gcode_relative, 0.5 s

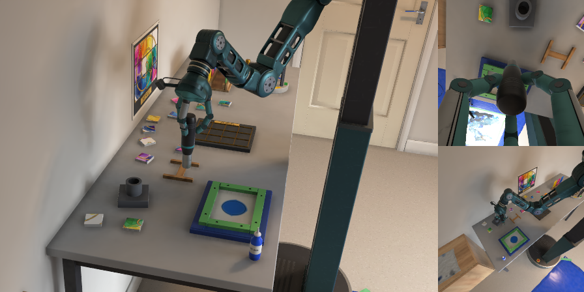R 340 439 265, 6 5 -100, -15 -99 -5, 32, tips 0 -23 152, 22 13 152, -21 12 152. Base. Camera -21 1681 916, 19 -86 -48, -96 -25 8

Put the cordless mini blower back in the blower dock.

G91 G1 X113.6 Y17.0 Z-31.1 A0.3 B-0.3 C-14.7 S17.8
